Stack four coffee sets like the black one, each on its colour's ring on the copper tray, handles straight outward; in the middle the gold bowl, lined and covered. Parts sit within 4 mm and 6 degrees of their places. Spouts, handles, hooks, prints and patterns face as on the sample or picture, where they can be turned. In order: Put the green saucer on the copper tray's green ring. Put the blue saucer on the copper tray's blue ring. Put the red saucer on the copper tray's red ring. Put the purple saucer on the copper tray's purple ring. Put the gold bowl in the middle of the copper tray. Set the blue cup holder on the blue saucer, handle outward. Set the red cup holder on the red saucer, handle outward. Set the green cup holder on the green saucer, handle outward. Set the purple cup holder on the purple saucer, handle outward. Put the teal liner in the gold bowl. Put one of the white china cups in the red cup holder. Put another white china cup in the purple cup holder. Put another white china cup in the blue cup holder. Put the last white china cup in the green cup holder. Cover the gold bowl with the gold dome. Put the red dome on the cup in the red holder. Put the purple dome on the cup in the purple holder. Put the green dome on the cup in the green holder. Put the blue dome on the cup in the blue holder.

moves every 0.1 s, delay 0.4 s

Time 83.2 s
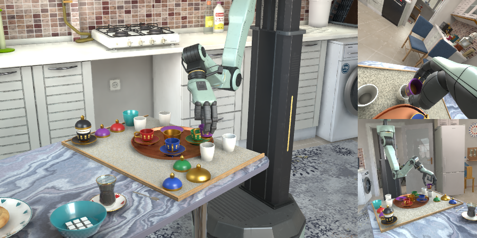C519 R526634619499600498512498401046t519524648i531588650m508589650r487551567e558619717

R489501522501518501500
R490501521500517501500
R490502521501517501500
R489502521501518500500
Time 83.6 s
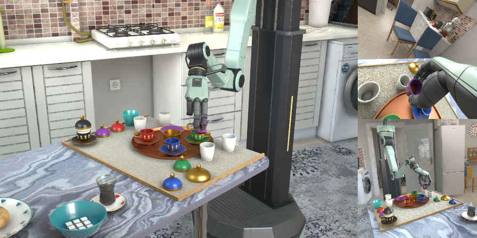C519 R522634628498600498484498401046t519524648i531588650m508589650r487551567e562622725

R489502521500518500500
R490503521501518501500t499510498
R490502521501518501500
R489502521501518501500
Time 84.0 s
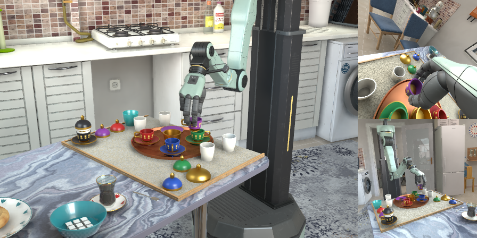C519 R517635638497600499458498409046t519524648i531588650m508589650r487551567e566623732

R489503521501518501500
R490503521501518500500
R490503520500518500500
R489504520501518501500
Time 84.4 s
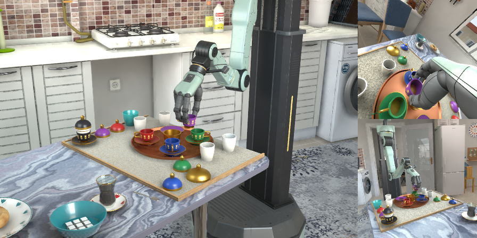C519 R512635648497600500434498425046t518523648i531588650m508589650r487551567e569624737

R489505521501518501500t502510499
R490505521501518501500
R490505521501518500500
R489506520501518500500
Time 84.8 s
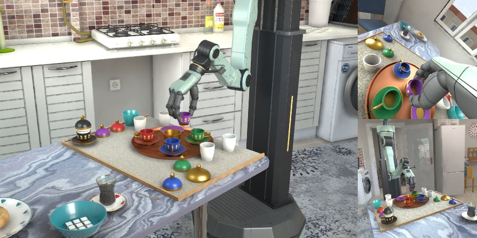C519 R507636657497600501416498446046t518523648i531588650m508589650r487551567e571625740

R489508520501518500500
R490509519501518501500
R491511518501518501500
R492514515501517500500
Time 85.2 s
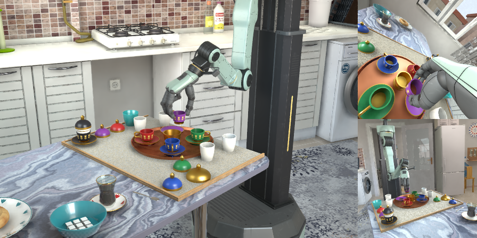C519 R502638666497600502404498471046t519523648i531588650m508589650r487551567e572625741

R494516512501517500500
R496514506501515501500
R499513502501512500500
R500513501500507500500
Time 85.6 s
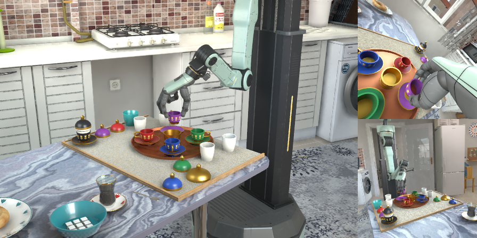C519 R498643675497600504400497499046t519523648i531588650m508589650r487551567e572625742

R500514500t500508499i499496500m500496499
R500511500t500503500i500499500m500499500
R500507500t500499500i500501500m500501500
hold
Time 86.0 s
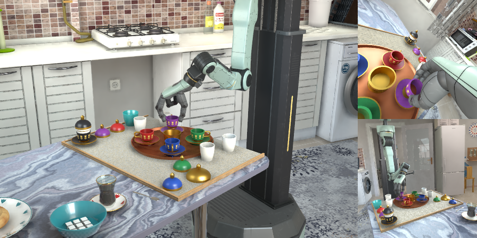C519 R497649677498600505402498520046t519523649i531588650m508589650r487551567e571625741

Rt500499500i500501500m500501500
Rt500499500i500501500m500501500
Rt500497500i500503500m500503500
Rt500496500i500504500m500505500
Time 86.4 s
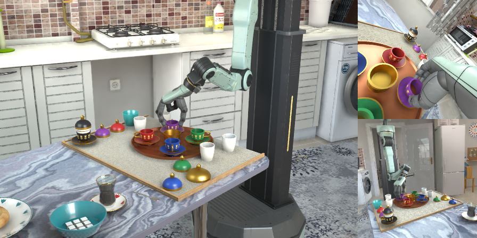C519 R497653677498600505402497520048t519522649i531589650m508590650r487551567e572625741

Ri500504500m500503500r500499502
Rr500499506
Rr500498509
R500500500t501500500r500498508
R500497500i499500500r500499506
R500489500499500500500
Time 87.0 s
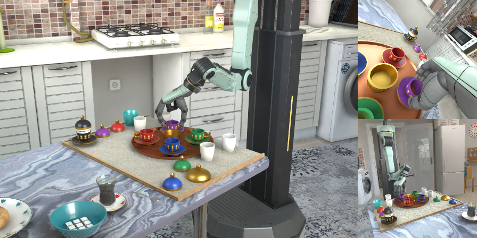C519 R497653677498600505402497520057t519518649i531593650m508595650r487551568e572625742

R498483501t500499500i500502500m500501500r500500502
R489481508499496499500t500495500i500505500m500505500
R478482514499492499500t500492500i500508500m500508500
R468487521499489500500i500507500
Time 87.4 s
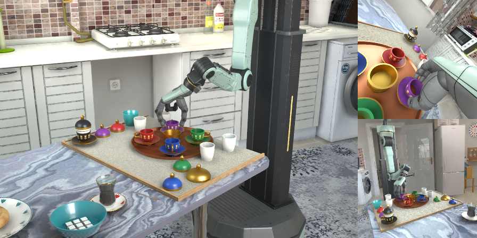C519 R497651677498600505402497520057t519518649i531594650m508594650r487549578e572625741

R462493525499488501500
R460497528499488500500
R458498528499487500500
R457500528499487501500
